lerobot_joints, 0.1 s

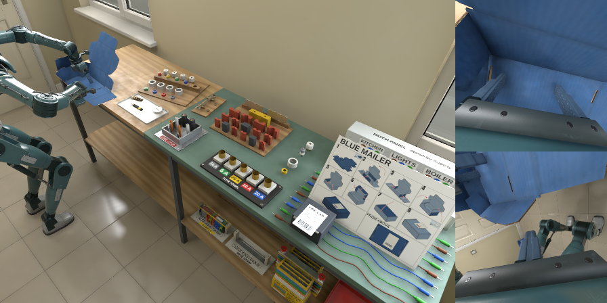R joints 49 76 -74 119 117 -45 21, 342 -184 854, 3 75 -66, -3 -66 -75, 0. L joints 82 13 -96 76 74 -75 64, 535 19 836, 19 -1 -98, -5 -100 0, 99. Torso joints 363. Base. Camera -190 -1788 1810, 56 49 -67, 67 -75 1
{"right_j1.pos": 48.6, "right_j2.pos": 76.5, "right_j3.pos": -74.0, "right_j4.pos": 119.1, "right_j5.pos": 116.6, "right_j6.pos": -45.2, "right_j7.pos": 21.0, "right_grip.pos": 0, "left_j1.pos": 81.5, "left_j2.pos": 12.7, "left_j3.pos": -96.1, "left_j4.pos": 76.2, "left_j5.pos": 74.0, "left_j6.pos": -75.4, "left_j7.pos": 63.9, "left_grip.pos": 90, "t1.pos": 363.3, "forward.pos": 0.0, "left.pos": 0.0, "turn_left.pos": 0.0}

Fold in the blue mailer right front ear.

{"right_j1.pos": 48.0, "right_j2.pos": 76.1, "right_j3.pos": -73.1, "right_j4.pos": 118.5, "right_j5.pos": 116.6, "right_j6.pos": -45.6, "right_j7.pos": 21.0, "right_grip.pos": 0, "left_j1.pos": 79.9, "left_j2.pos": 12.0, "left_j3.pos": -97.1, "left_j4.pos": 74.2, "left_j5.pos": 73.5, "left_j6.pos": -74.1, "left_j7.pos": 63.1, "left_grip.pos": 91, "t1.pos": 361.2, "forward.pos": 0.0, "left.pos": 0.0, "turn_left.pos": 0.0}
